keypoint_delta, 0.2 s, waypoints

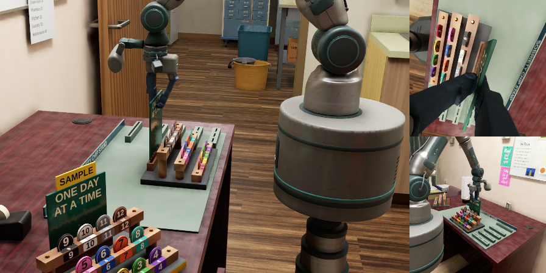R -125 429 1392, 0 100 0, -99 0 14, 4. Base. Camera 616, 1 35 94, 100 -3 0

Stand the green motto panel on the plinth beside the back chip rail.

R501507504496500499505500497 B500499500
